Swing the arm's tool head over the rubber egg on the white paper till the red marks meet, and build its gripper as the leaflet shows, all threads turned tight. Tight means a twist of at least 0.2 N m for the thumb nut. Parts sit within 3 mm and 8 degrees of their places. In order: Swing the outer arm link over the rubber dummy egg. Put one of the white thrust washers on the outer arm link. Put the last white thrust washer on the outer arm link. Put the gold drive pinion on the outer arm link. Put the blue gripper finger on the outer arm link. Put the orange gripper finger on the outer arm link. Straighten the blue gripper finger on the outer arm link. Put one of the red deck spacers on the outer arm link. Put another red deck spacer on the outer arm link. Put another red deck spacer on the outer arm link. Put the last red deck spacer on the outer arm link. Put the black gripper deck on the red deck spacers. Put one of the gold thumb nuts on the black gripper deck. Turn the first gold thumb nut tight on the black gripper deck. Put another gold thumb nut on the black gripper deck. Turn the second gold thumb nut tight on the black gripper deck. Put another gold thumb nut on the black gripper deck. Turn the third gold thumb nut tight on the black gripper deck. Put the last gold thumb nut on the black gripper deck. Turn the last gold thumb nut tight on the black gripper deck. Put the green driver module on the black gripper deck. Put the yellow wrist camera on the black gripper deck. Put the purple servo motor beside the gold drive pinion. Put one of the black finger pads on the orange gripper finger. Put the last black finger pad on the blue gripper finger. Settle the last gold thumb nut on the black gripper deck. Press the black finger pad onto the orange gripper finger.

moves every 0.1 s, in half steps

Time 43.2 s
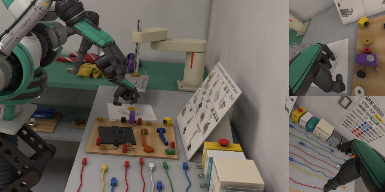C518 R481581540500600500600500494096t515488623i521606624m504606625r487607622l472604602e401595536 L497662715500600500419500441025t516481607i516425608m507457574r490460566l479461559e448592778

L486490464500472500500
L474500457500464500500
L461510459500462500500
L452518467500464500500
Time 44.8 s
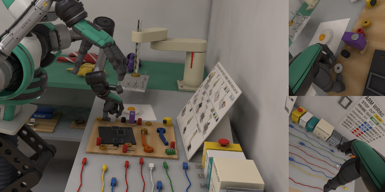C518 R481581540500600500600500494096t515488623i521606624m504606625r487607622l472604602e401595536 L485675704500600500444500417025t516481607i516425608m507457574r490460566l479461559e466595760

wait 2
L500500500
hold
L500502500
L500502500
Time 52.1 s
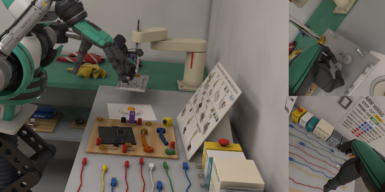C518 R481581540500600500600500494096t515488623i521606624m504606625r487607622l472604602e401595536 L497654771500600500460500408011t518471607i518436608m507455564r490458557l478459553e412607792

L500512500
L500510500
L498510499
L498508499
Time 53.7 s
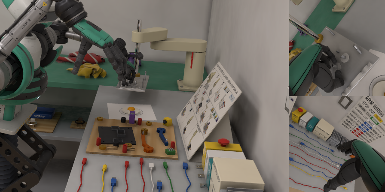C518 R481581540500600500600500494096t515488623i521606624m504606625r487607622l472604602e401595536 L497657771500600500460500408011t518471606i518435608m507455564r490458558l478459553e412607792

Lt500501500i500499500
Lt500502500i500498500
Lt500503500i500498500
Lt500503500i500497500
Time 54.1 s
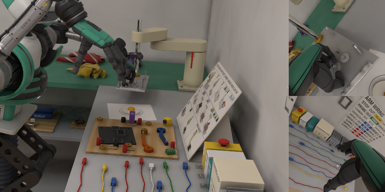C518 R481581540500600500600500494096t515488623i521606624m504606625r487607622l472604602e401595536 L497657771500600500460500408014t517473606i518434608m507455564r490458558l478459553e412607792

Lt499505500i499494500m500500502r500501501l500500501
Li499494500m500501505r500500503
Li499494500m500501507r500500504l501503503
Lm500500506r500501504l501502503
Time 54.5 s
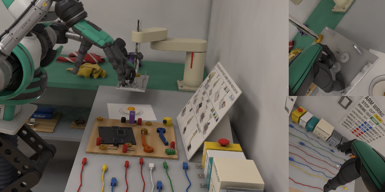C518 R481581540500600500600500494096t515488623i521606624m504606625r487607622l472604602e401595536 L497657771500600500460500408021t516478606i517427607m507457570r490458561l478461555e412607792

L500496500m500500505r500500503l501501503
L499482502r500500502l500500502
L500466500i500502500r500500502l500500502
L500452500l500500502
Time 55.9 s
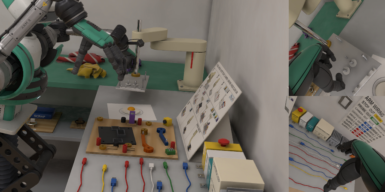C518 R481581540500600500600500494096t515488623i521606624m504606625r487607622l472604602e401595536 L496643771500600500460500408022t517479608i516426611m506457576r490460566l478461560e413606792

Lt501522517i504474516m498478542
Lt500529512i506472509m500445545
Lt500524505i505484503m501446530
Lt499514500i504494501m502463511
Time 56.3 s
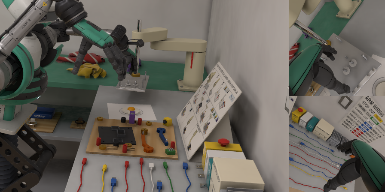C518 R481581540500600500600500494096t515488623i521606624m504606625r487607622l472604602e401595536 L496643771500600500460500408093t517509624i522397625m506406626r490460566l478461560e413606792

Lt498505499i502498500m501482500
Li501498499m500491499
L500496500t498497501i500502501m500500499
L501478498t499492501i500506500m500510499
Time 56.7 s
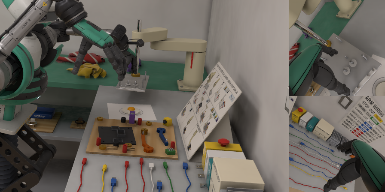C518 R481581540500600500600500494096t515488623i521606624m504606625r487607622l472604602e401595536 L496643771500600500460500408096t515510624i523399626m506397625r490460566l478461560e413606792

L502462491t500486501i500509500m500511500
L505470470500506500500t500487500i500509499m500512500
L510488445500514500500t500489500i501509499m500512500
L515502421500522500500t500488500i501510500m500512500
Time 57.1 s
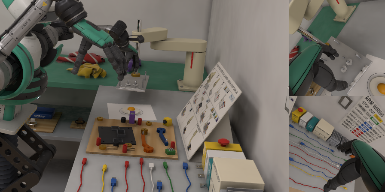C518 R481581540500600500600500494096t515488623i521606624m504606625r487607622l472604602e401595536 L498638763500600500454500411068t515495624i524411625m506413625r490460566l478461560e417603791

L521506402500526500500t500486500i500512500m500512500
L523510393500528500500t500488500i500513500m500512500
L522512392499528502500t500499500i500504500m500501500e567460474
L522514392499528502500t500497500i500502500m500502500r500500499l501499499e569458469
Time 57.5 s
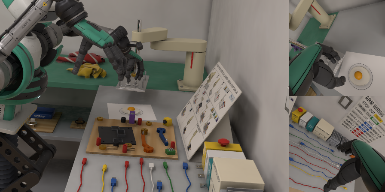C518 R481581540500600500600500494096t515488623i521606624m504606625r487607622l472604602e401595536 L503640741500600501437500423046t515484624i524423625m506423625r490460566l478461560e430596788

L522514395498528499500t500501500i500502500m500502500r499500500l501500500e568462464
L522520395498528499500t500496500i500505500m500505500e569468456
L522522395498526499500t500499500i500501500m500501500e571476451
L522526395499526502500t500495499i500502499m500502499r500500499l500500499e572480443
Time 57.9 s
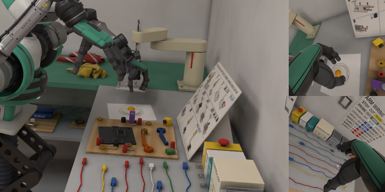C518 R481581540500600500600500494096t515488623i521606624m504606625r487607622l472604602e401595536 L508645718500600501423501436041t515482624i524426625m506426625r489460566l479461560e446589778

L522526395499526502500t500498500i500501500m500501500r501500500l500500499
L520530396498524499500
L520532396498524499500t500495500i500503500m500503500r500500498l500500499
L522536398498524499500t500499500i500501500m500501500r500500501l500500501
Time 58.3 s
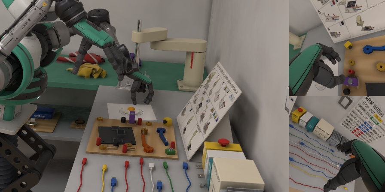C518 R481581540500600500600500494096t515488623i521606624m504606625r487607622l472604602e401595536 L512651696500600501413500452035t515478624i524428625m506428625r490460565l479461559e461586764

L522536400498524499500r500500501l500500501
L521534405498524499500
L518534415498522499500
L513536442498516499500
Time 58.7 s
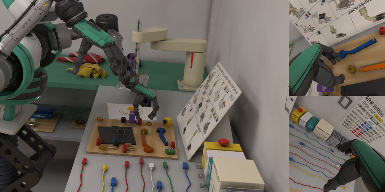C518 R481581540500600500600500494096t515488623i521606624m504606625r487607622l472604602e401595536 L517659676500600501406500466036t515479624i524428625m506428625r490460566l478461560e471589749

L508534470
L503520490498502499500
L501508498
hold
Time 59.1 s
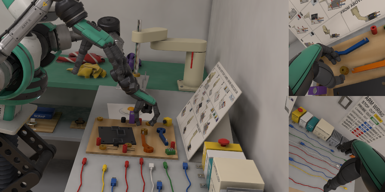C518 R481581540500600500600500494096t515488623i521606624m504606625r487607622l472604602e401595536 L517663674500600500405500468036t515479624i524428625m506428625r490460566l478461560e473591746

hold
hold
hold
L499514502
L499528502e503506497
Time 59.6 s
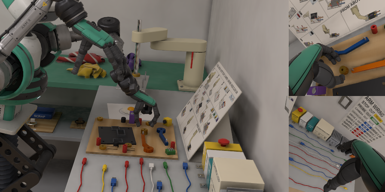C518 R481581540500600500600500494096t515488623i521606624m504606625r487607622l472604602e401595536 L517665674500600500405500468036t515479624i524428625m506428625r490460566l478461560e473592746

L499534502
L499530502
L499518502
hold
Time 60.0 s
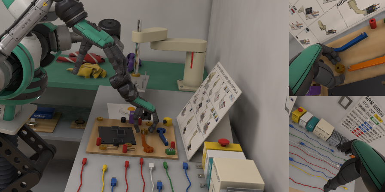C518 R481581540500600500600500494096t515488623i521606624m504606625r487607622l472604602e401595536 L517670674500600500405500468036t515479624i524428625m506428625r490460566l478461560e473594745

hold
Lt500498500i500502500m500502500
Lt500496500i500505500m500505500
Lt500496500
Lt500496500i500505500m500505500
Lt500496500i500505500m500505500
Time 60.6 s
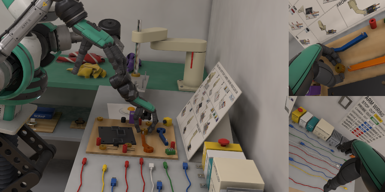C518 R481581540500600500600500494096t515488623i521606624m504606625r487607622l472604602e401595536 L517670674500600500405500468027t515475624i524433625m506433625r490460566l478461560e473594745

L500500500t500496500i500505500m500505500
Lt500496500i500505500m500505500
Lt500496500i500505500m500505500
Lt500496500i500505500m500505500
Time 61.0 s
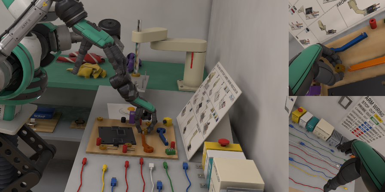C518 R481581540500600500600500494096t515488623i521606624m504606625r487607622l472604602e401595536 L517670674500600500405500468017t515471624i524438626m506439625r490460566l478461560e473594745

Lt500499500i500501500m500501500
Lt500494499i499503499m500502499r500500499l500500499
Lt501488496i499505498m500504497r500500497l501500497
Lt501485495i498507497m500506496
Lm500506497r500500497l501499497
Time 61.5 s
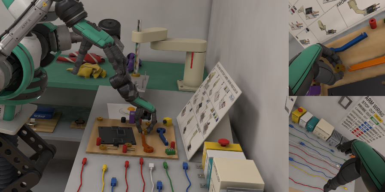C518 R481581540500600500600500494096t515488623i521606624m504606625r487607622l472604602e401595536 L517670674500600500405500468015t515469624i524439625m506440625r490460564l479461558e474594745

Lt501486496i498508498m500508498r500500497l501499497
hold
Lr500500497l500500498
L500496500r500500497l500500498
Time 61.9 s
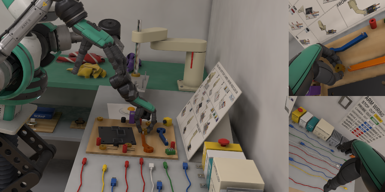C518 R481581540500600500600500494096t515488623i521606624m504606625r487607622l472604602e401595536 L517670674500600500405500468014t515469624i523440626m506440626r491460561l479460555e473594745

L500478506
L498458517500498500500i499508497r499499497l500499498
L495448543500494500500
L491448569500490500500
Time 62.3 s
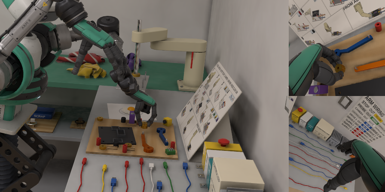C518 R481581540500600500600500494096t515488623i521606624m504606625r487607622l472604602e401595536 L517663679500600500406500466014t515469624i524440625m506441626r490459557l479459552e471591750

L491448587500488500500r500499499l500499499
L492448593500488500500
L490448594500486500500
L490448594502486501500r500499499
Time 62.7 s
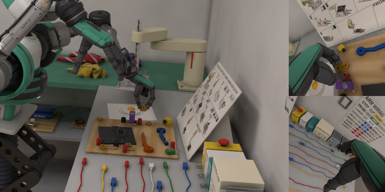C518 R481581540500600500600500494096t515488623i521606624m504606625r487607622l472604602e401595536 L515652698501600500409501458014t515469624i524440625m506441626r490458557l478458551e460588766

L489450596502486501500
L489454599502486501500e431502562
L491460600500486500500e428506557
L491464603500486500500
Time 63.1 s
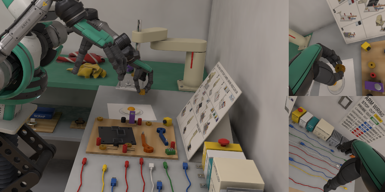C518 R481581540500600500600500494096t515488623i521606624m504606625r487607622l472604602e401595536 L512642719501600500414501449014t515469624i524440625m506441626r490458556l478458551e445588779

L488472603502486501500
L490474604502486501500
L490484607502486501500
L490490607500486500500
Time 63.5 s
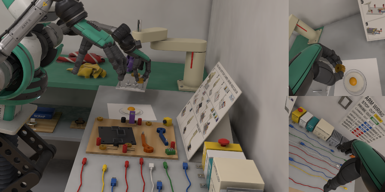C518 R481581540500600500600500494096t515488623i521606624m504606625r487607622l472604602e401595536 L510637741500600500420500441014t515469624i524440625m506441626r490458556l478458551e430595788

L490494607500486500500
L490498607501486498500
L488504606503486500500
L489508602502486501500
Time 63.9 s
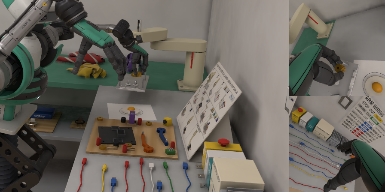C518 R481581540500600500600500494096t515488623i521606624m504606625r487607622l472604602e401595536 L507637764500600500426500433014t515469624i524440625m506441626r490458556l478458551e416603792

L491518582500488500500
L495530559501492498500
L495538533
L498538514
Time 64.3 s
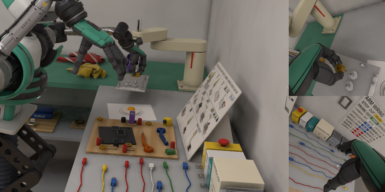C518 R481581540500600500600500494096t515488623i521606624m504606625r487607622l472604602e401595536 L506643777500600500430500428014t515469624i524440625m506441626r490458556l478458551e409607792

L499524504
L499506502500498500500
hold
L501498498
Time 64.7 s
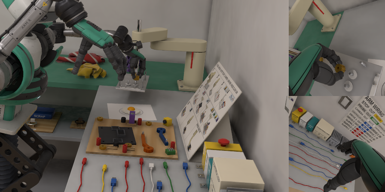C518 R481581540500600500600500494096t515488623i521606624m504606625r487607622l472604602e401595536 L506646778500600500431500428014t515469624i524440625m506441626r490458556l478458551e409607792

L501500498t502485496i499507498m499508496r500499500
L500502500
L500504500
L500506500e500508497
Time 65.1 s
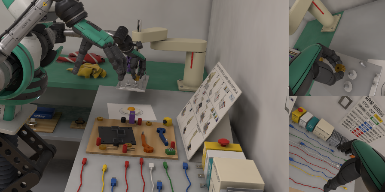C518 R481581540500600500600500494096t515488623i521606624m504606625r487607622l472604602e401595536 L506647778500600500431500428014t516469624i524440626m506441625r490457556l478458551e409607792

L498506499
L500506500
L500508500
L500508500
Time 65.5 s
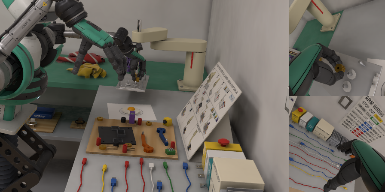C518 R481581540500600500600500494096t515488623i521606624m504606625r487607622l472604602e401595536 L506648778500600500431500428014t516469624i524440626m506441625r490457556l478458551e409608792

L498508499
L498510499
L500510500
L501506498500502500500
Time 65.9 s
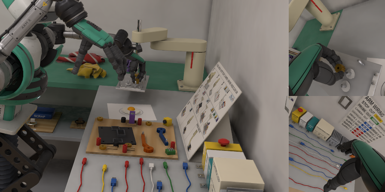C518 R481581540500600500600500494096t515488623i521606624m504606625r487607622l472604602e401595536 L506651778500600500431500428014t516469624i524440626m506441625r490457556l478458551e409609792

L501504498
L498504499
L498504499
hold
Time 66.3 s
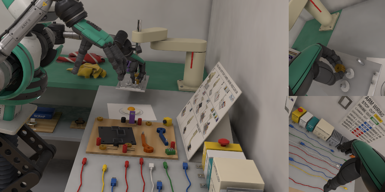C518 R481581540500600500600500494096t515488623i521606624m504606625r487607622l472604602e401595536 L506651778500600500430500428014t516469624i524440626m506441625r490457556l478458551e408609792

L500498500
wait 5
L501500498t501488497i499506498m500505498
Lt500496499i500502499m500502499
Lt500501500i500499500m500499500
